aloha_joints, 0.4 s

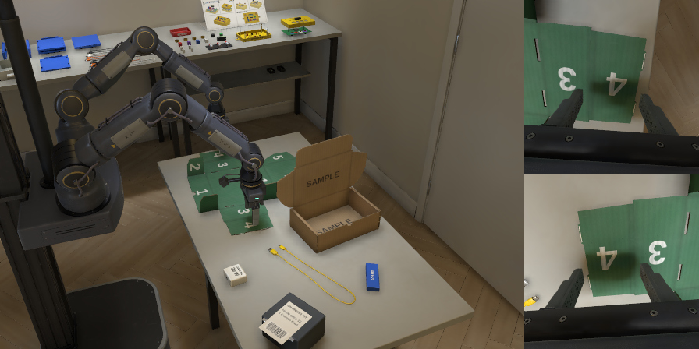R joints -1 56 -16 78 -4 45 -4, 564 -251 47, 0 6 -100, 2 100 6, 75. L joints 7 57 4 76 -27 48 13, 572 212 47, 0 -7 -100, 2 100 -7, 75. Torso joints 563. Base. Camera 194 -1553 1085, 25 80 -55, 95 -31 -2
[0.123, 1.000, 0.078, 1.329, -0.470, 0.846, 0.222, 0.68, -0.020, 0.980, -0.280, 1.356, -0.072, 0.782, -0.064, 0.69, 0.563, 0.000, 0.000, 0.000]

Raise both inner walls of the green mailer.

[0.142, 1.052, 0.051, 1.340, -0.489, 0.776, 0.223, 0.68, 0.018, 1.032, -0.278, 1.369, -0.075, 0.709, -0.083, 0.69, 0.563, 0.000, 0.000, 0.000]
